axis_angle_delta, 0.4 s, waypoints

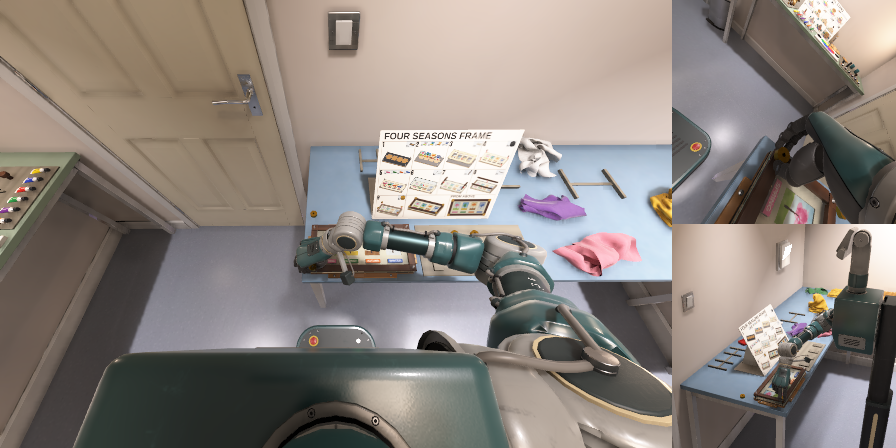R 321 68 833, 1 0 -100, -13 99 0, 17, tips 14 31 124, 24 61 125, 6 65 125, -10 41 57, -22 41 52. Base. Head 0 62. Camera 119 -2 1494, 47 0 -88, 0 -100 0

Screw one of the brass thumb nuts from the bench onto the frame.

position: -0.4 0.4 0.1; rotation: 0.01 0.00 -1.00 45.3; gripper: 0.0; thumb: 0.4 1.6 -0.6; index: -0.2 -0.8 -0.3; middle: 0.0 -1.2 -0.6; ring: 0.0 0.2 -0.1; little: 0.0 0.1 -0.1
base: 0.0 0.0 0.0
